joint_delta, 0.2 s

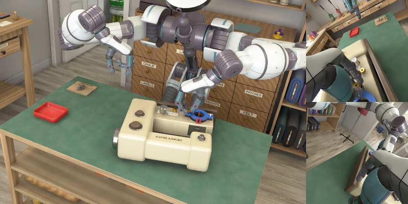R joints 121 38 -56 95 116 -95 -42, 689 -91 213, 0 0 -100, -27 96 0, 26, tips 21 26 153, 22 90 154, 9 54 93. L joints 154 63 -109 107 121 -59 -28, 698 236 137, -1 -1 -100, -41 91 -1, 7, tips 21 -43 153, 34 -69 154, 8 -72 154. Torso joints 278. Base. Camera 1873 538 874, -80 -31 -52, -41 91 8

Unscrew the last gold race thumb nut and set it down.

R500499499499499500500501t500500500i500499500m500500501 L556519448566351562766493t502488496i498508497m500506497 B500500500
